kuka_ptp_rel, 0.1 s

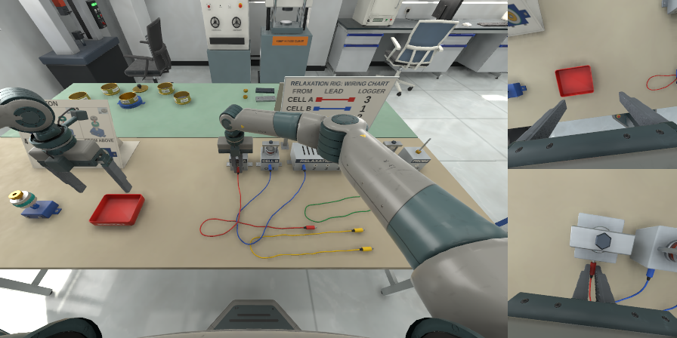R joints 78 1 -95 63 -99 81 -117, 671 70 870, 0 -1 -100, 0 -100 1, 12. L joints -33 117 17 121 101 -63 40, 464 450 1027, 0 0 -100, 0 -100 0, 128. Torso joints 767. Base. Head 0 49. Camera 134 3 1490, 66 0 -75, 0 -100 0

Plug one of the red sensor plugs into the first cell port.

R: PTP_REL {A1 -0.02, A2 -0.29, A3 0.03, A4 -0.84, A5 0.08, A6 -0.05, A7 -0.55}
R: GRIP(0.0)
